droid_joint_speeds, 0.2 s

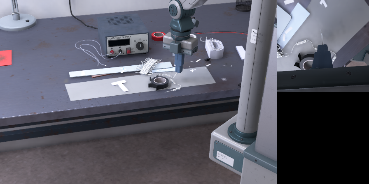R joints -74 53 4 82 -4 46 68, 196 591 48, -1 -1 -100, 19 -98 1, 0. Torso joints 522. Camera -927 -294 810, 62 59 -52, 69 -72 0

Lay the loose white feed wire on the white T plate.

[-0.11, 0.06, 0.14, -0.25, -0.15, 0.21, -0.35, 1.00, 0.000]
